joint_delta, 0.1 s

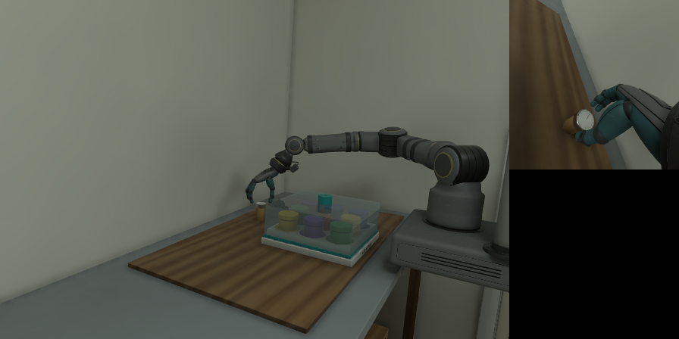R joints 44 82 80 72 -72 47 -13, 639 27 83, 0 1 -100, 81 59 1, 51, tips 13 8 105, 18 71 106, 3 71 105. Torso joints 530. Base. Camera -6 1125 420, 52 -84 -18, -85 -53 4

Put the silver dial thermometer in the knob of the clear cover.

R499509490500496488498490t500505500i500495500m501495500 B500500500
